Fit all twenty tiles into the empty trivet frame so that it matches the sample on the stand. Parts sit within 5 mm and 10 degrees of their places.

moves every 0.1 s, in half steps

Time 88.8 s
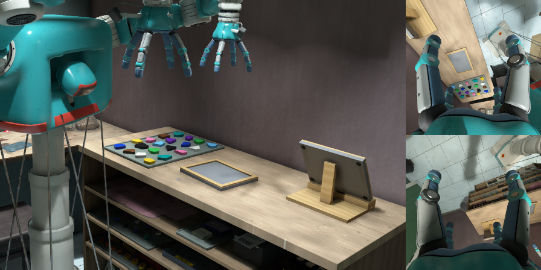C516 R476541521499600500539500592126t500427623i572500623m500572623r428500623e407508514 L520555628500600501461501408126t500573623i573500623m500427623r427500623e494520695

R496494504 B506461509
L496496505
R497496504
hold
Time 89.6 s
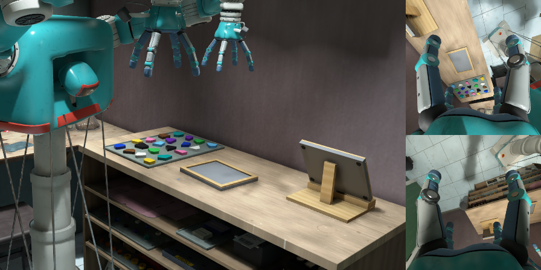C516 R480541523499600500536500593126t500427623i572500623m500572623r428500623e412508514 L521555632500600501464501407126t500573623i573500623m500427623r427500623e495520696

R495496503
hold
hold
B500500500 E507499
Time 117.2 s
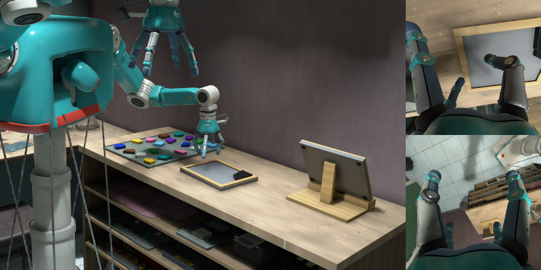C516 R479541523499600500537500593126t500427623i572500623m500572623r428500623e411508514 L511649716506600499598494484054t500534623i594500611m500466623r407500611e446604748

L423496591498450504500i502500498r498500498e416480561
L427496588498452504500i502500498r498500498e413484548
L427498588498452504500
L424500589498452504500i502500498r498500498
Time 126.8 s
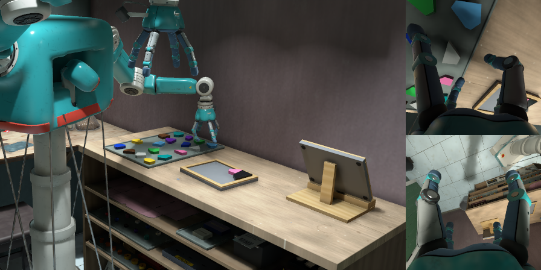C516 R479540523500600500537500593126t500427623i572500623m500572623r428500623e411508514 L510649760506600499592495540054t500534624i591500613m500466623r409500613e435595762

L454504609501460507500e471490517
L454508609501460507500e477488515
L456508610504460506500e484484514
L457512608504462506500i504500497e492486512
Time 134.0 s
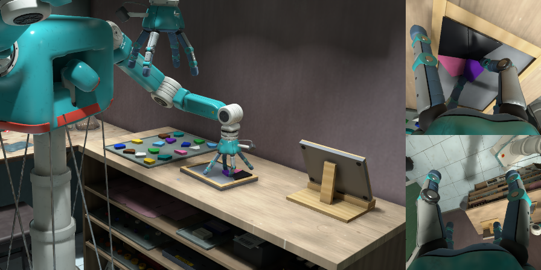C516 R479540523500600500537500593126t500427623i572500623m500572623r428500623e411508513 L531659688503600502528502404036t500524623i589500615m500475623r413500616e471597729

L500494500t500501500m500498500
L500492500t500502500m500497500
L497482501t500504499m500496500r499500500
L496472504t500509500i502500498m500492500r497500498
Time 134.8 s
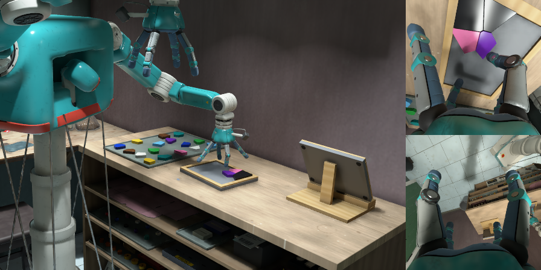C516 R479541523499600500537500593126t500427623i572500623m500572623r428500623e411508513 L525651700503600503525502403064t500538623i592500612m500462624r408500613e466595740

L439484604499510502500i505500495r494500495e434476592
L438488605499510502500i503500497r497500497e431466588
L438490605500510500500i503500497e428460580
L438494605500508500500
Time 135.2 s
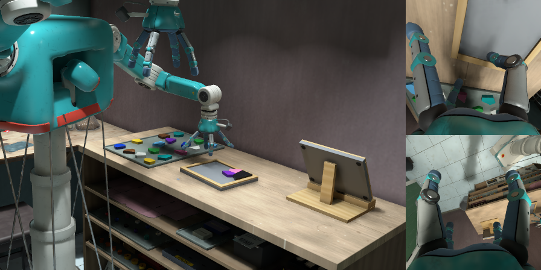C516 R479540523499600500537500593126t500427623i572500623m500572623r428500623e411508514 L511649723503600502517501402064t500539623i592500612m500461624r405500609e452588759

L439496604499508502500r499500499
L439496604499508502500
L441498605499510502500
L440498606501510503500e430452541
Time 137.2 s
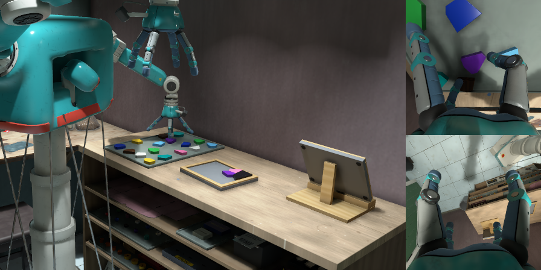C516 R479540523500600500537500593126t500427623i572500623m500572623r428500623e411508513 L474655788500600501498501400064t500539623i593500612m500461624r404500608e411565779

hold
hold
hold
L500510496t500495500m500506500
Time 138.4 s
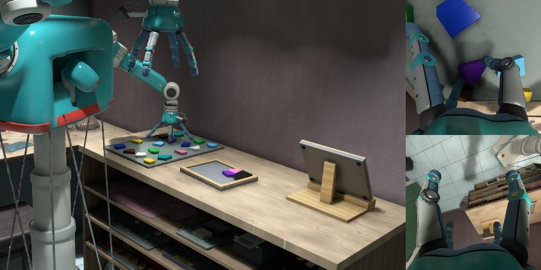C516 R479540523500600500537500593126t500427623i572500623m500572623r428500623e411508513 L474662787500600501498501400046t500529624i592500612m500470624r404500609e413569778

L502468496i499500501r505500504
L511462479500496500500t500492498i498500501m500510497r505500504
L522464455498492499500i498500501r505500504
L536470428498488499500r505500504
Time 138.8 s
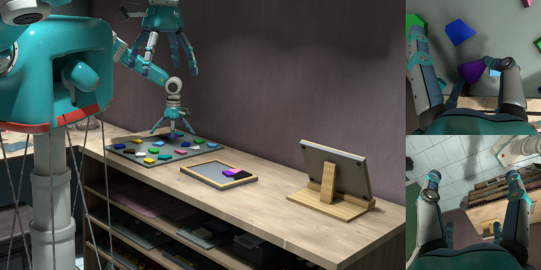C516 R479540523500600500537500593126t500427623i572500623m500572623r428500623e411508514 L477654781501600500502500400045t500529624i589500614m500470624r410500613e413565779

L547476407498484499500t500493498i495500503r506500504e533512496
L554482397500482500500i494500504r503500502e542524492
L555484395499482497500e548530488
L552488396499484497500r502500501e553534484
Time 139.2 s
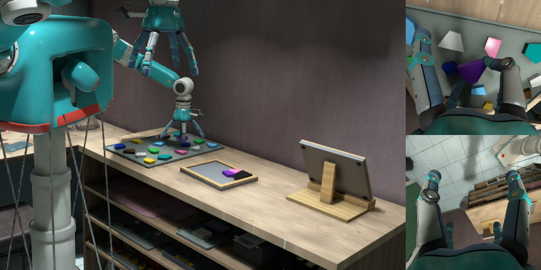C516 R479540523500600500537500593126t500427623i572500623m500572623r428500623e411508513 L489651759502600500515500401045t500529624i584500617m500470624r414500616e422569778

L552490396498484499500e558542478
L552492396498482499500e562548471
L552492396498482499500e563552464
L552494396498484499500e564554456
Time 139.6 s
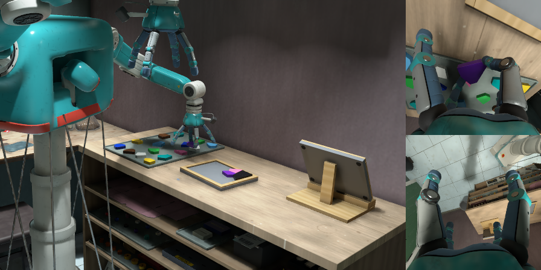C516 R479540523500600500537500593126t500427623i572500623m500572623r428500623e411508513 L498650739502600500526500403045t500529624i583500618m500470624r416500618e435579772

L552494396499484497500e568554449
L552496396499482497500e570552441
L552498396498482499500r501500501e567550433
L552498396498484499500
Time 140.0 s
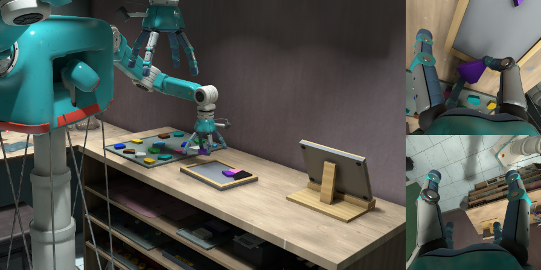C516 R479540523500600500537500593126t500427623i572500623m500572623r428500623e411508514 L511650714503600500540499408045t500529624i583500618m500470624r416500618e449590759

L551500394498484499500
L550500395498482499500
L551502398499482497500r500500499
L552506396499484497500
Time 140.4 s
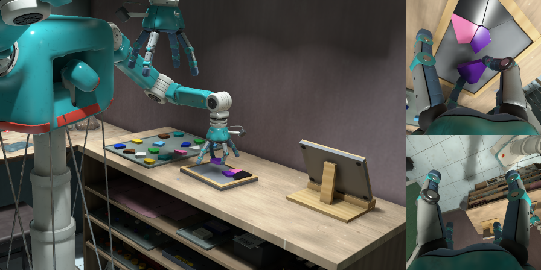C516 R479540523500600500537500593126t500427623i572500623m500572623r428500623e411508513 L523651692504600500551498414045t500529624i583500618m500470624r418500618e464597741

L549510402498484499500e549518402
L538514420498486499500
L525516445499492497500
L511510474499496497500
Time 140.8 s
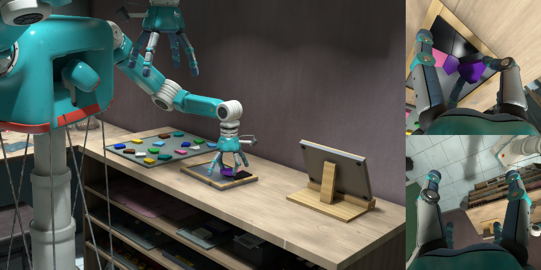C516 R479541523500600500537500593126t500427623i572500623m500572623r428500623e411508513 L531654676505600500558497419045t500529624i583500618m500470624r417500617e472599724

hold
hold
L499496502
hold
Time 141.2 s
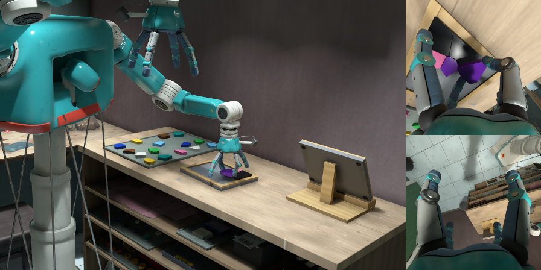C516 R479540523500600500537500593126t500427623i572500623m500572623r428500623e411508513 L531654676505600499558496419045t500529624i583500618m500470624r417500617e472599723

L496500503502500496500
L494504504503500495500
L494506504503500495500
L497506501
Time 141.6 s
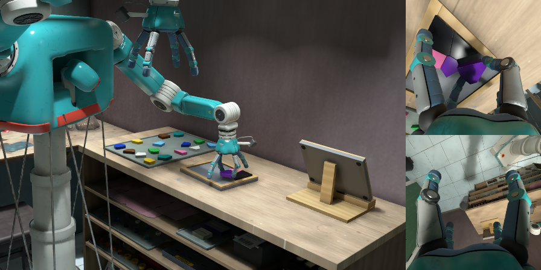C516 R479540523500600500537500593126t500427623i572500623m500572623r428500623e411508513 L530656677508600501558496419045t500529624i583500618m500470624r417500617e471600724

L500512500
L500516500
L504510504
L508502506
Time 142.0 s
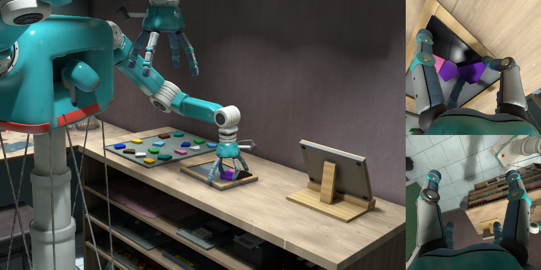C516 R479540523500600500537500593126t500427623i572500623m500572623r428500623e411508513 L531659677508600501558496419045t500529624i583500618m500470624r417500617e471600723

L507498504
hold
hold
hold
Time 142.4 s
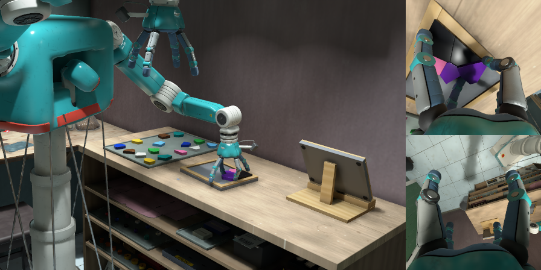C516 R479540523500600500537500593126t500427623i572500623m500572623r428500623e411508513 L532659677508600501558496419045t500529624i583500618m500470624r417500617e471600723

hold
hold
L497496501
hold
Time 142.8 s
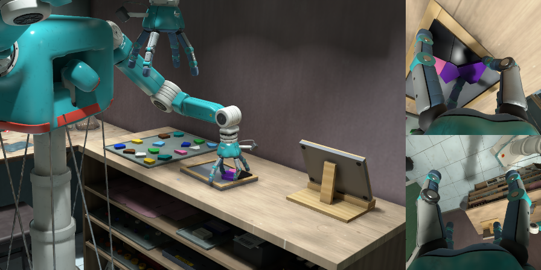C516 R479541523500600500537500593126t500427623i572500623m500572623r428500623e411508513 L532659677508600501558496419045t500529624i583500618m500470624r417500617e471600723

hold
hold
Lt500496499m500505499
L499494502t500499500m500501500
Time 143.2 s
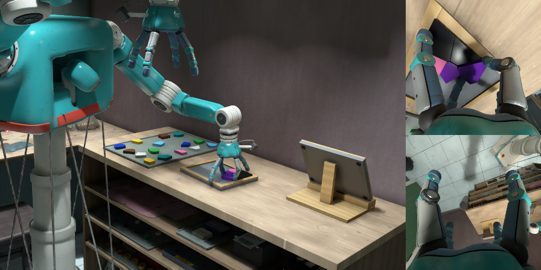C516 R479540523500600500537500593126t500427623i572500623m500572623r428500623e411508513 L532659677508600501558496419046t500529624i583500618m500470624r417500617e471600723

Lt500502500m500499500
L498492499t500503500m500498500
L498482499t500504500m500496500
L496472503500496500500t500506499i504500498m500495499r496500498
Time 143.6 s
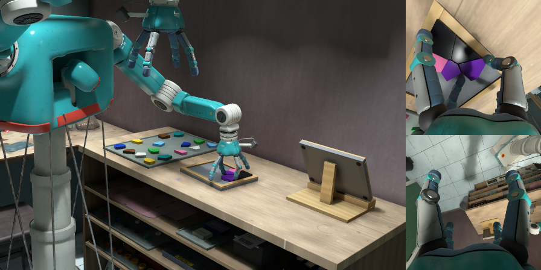C516 R479541523500600500537500593126t500427623i572500623m500572623r428500623e411508513 L532656677509600501559496419052t500533624i583500618m500467624r417500617e472600724

L489470517497480501500t500504499i508500495m500497499r492500495
L476472535496462503500i509500493r490500493
L461476556495442502500e456520543
L449482571495428502500i505500495r494500496
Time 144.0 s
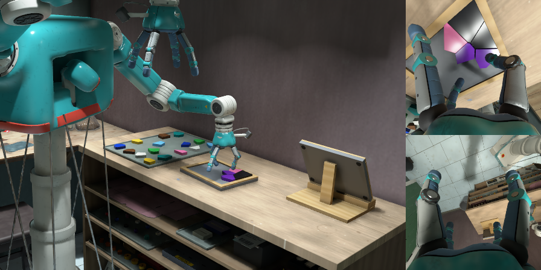C516 R479541523499600500537500593126t500427623i572500623m500572623r428500623e411508514 L526651686507600500582494443057t500536623i590500614m500465623r408500611e467601730

L445488578495422502500t500499500e442512563
L448490577495422502500i506500495r497500498e444502563
L445492578495422502500e440500562
L446494576495424502500e439494559
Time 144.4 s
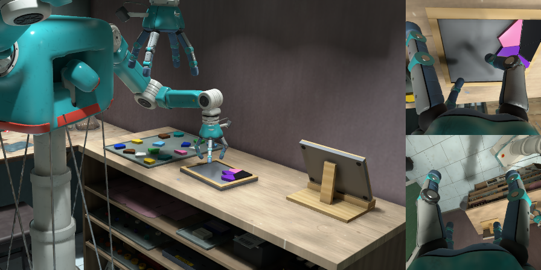C516 R479541523499600500537500593126t500427623i572500623m500572623r428500623e411508514 L514650703506600500600494497057t500535623i595500610m500465623r404500608e454603744

L446494576496424504500
L445494578496422504500
L445498578496422503500e426502537
L446498576496422503500e428490540
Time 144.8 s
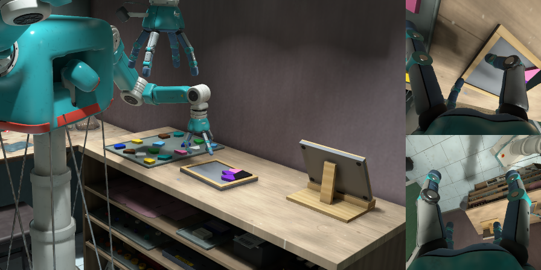C516 R479540523499600500537500593126t500427623i572500623m500572623r428500623e411508514 L503649719504600500585496553057t500535623i596500609m500465623r404500608e439603753

L446498576496422503500e428492533
L446500576496424503500
L444500575498424504500
L444500577498422504500
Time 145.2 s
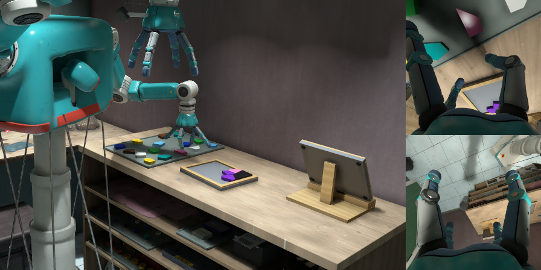C516 R479540523499600500537500593126t500427623i572500623m500572623r428500623e411508513 L491649735503600499542500591057t500535623i596500609m500465623r404500608e422602758

L445502578498422504500
L445504578498422504500e434488512
L446504576499422502500
L445504578499422502500
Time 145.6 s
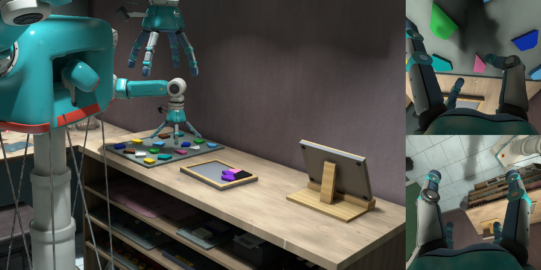C516 R479540523499600500537500593126t500427623i572500623m500572623r428500623e411508513 L479651752502600499485501599057t500535623i596500609m500465623r404500608e408601760

L444506575498424504500
L444506575500424504500
L446510576500424504500
L448514572501426503500
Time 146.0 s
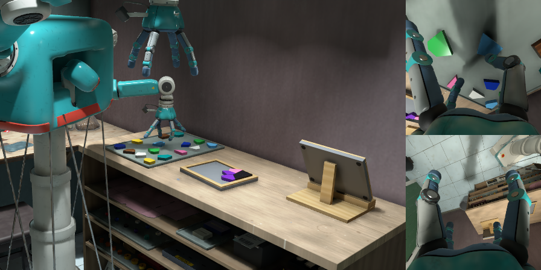C516 R479540523500600500537500593126t500427623i572500623m500572623r428500623e411508514 L468653768500600498434501575057t500535623i596500609m500465623r404500608e397602756

L458518557501438503500
L472516538501456503500
L486510520502476501500
hold
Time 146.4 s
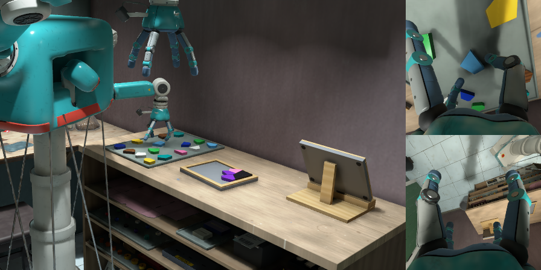C516 R479540523500600500537500593126t500427623i572500623m500572623r428500623e411508513 L463656775499600499415500553057t500535623i596500609m500465623r404500608e394604753

L500498500500500500500
hold
L500500500t500496500m500504500
L502508496t500495500m500505500
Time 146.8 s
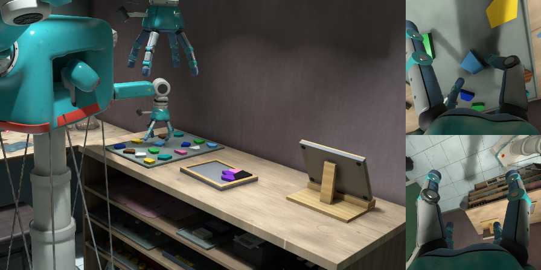C516 R479540523500600500537500593126t500427623i572500623m500572623r428500623e411508513 L463656775499600499416500554053t500533623i596500609m500466623r404500608e394604753

L503518495t500495500
L502526496t500495500m500505500
L500526500t500495500m500505500
L500516500t500495500
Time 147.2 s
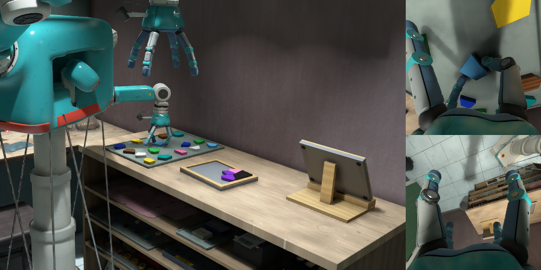C516 R479540523500600500537500593126t500427623i572500623m500572623r428500623e411508513 L464662774499600498416500554041t500527623i596500609m500472623r404500608e395605752

Lt500495500m500505500
L498498499t500495500m500505500
Lt500495500
Lt500495500m500505500
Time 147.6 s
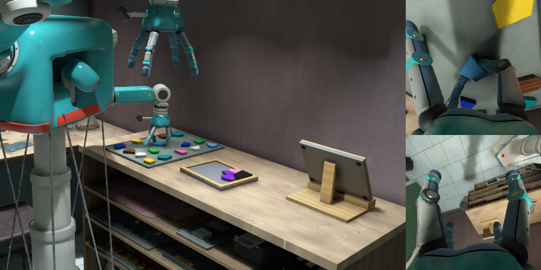C516 R479540523500600500537500593126t500427623i572500623m500572623r428500623e411508513 L463662774499600499416500554032t500521623i596500609m500476623r404500608e395606751

Lt500499500m500501500
Lt500497498i499500501m500506498r501500501
L499496502i497500503r503500503
L499482502t500495498i496500504m500508497r505500504
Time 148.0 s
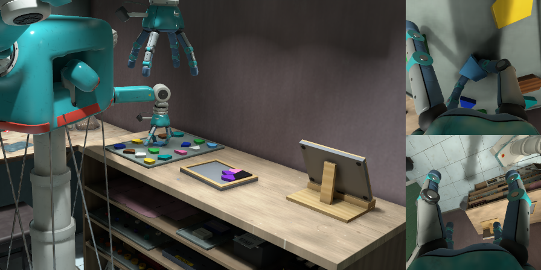C516 R479540523500600500537500593126t500427623i572500623m500572623r428500623e411508513 L463662774499600498416500554030t500521623i595500610m500477623r405500610e395605751

L501468498500504500500i495500504r505500504
L509462482500520500500r504500503
L521466462499540497500i498500502r505500503
L538472438499560497500t500495498r505500504
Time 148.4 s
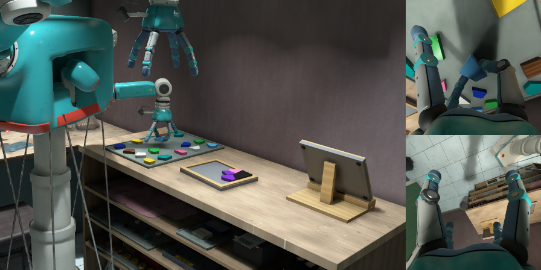C516 R479540523500600500537500593126t500427623i572500623m500572623r428500623e411508513 L467655769500600498428501570030t500521623i589500615m500477623r411500614e395603754

L548476421500574496500r505500504
L553482412500578496500r505500503
L551486411502578496500r501500500
L554488411502580496500
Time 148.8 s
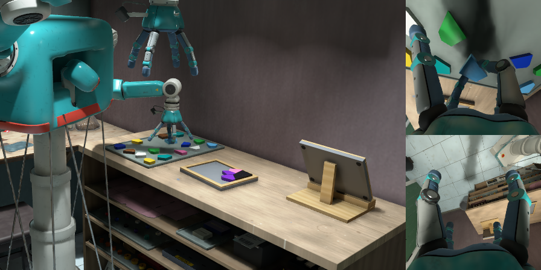C516 R479540523500600500537500593126t500427623i572500623m500572623r428500623e411508513 L478651750502600500479501598030t500521623i590500614m500477623r416500617e403602758

L553490412501578498500i499500501r501500500e565500508
L554490411501580498500e572502503
L553492408500580496500
L552494410502580496500
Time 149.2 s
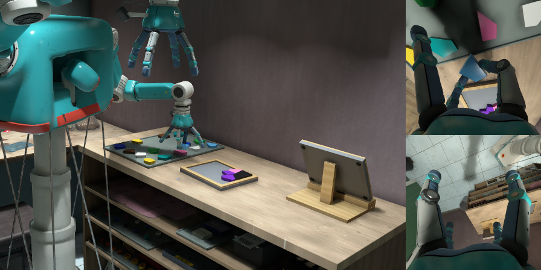C516 R479540523500600500537500593126t500427623i572500623m500572623r428500623e411508513 L489650730503600499538500593030t500521623i589500615m500477623r417500617e418602759

L551494411502578496500
L552494410502578496500
L552496410502580496500
L551496411504580496500
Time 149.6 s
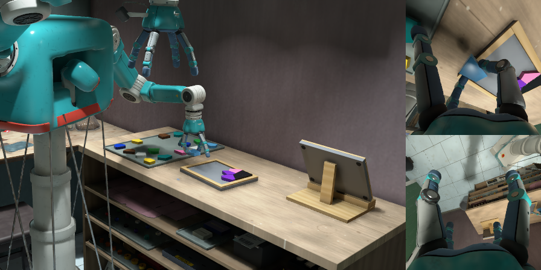C516 R479540523500600500537500593126t500427623i572500623m500572623r428500623e411508513 L501650711505600499583496555030t500521623i589500615m500477623r417500618e437600756

L551496411504578496500e583500459
L552498410504578496500e583500450
L550500409504578497500e579496445
L552502410504580496500e577492440
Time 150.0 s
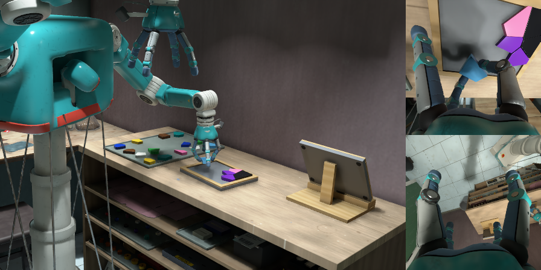C516 R479540523500600500537500593126t500427623i572500623m500572623r428500623e411508513 L512650692507600500600493499030t500521623i589500615m500477623r417500618e456600746

L551504411506580496500e572490437
L549506411506580496500
L547508414506576496500
L539512432504564497500
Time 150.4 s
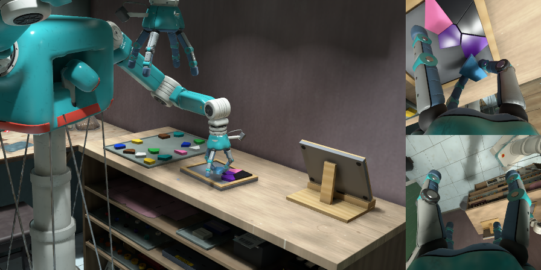C516 R479541523500600500537500593126t500427623i572500623m500572623r428500623e411508513 L523652674509600501583493445030t500521623i589500615m500477623r417500618e471597731

L524514456504546497500
L511510479501524498500
L501502494
hold
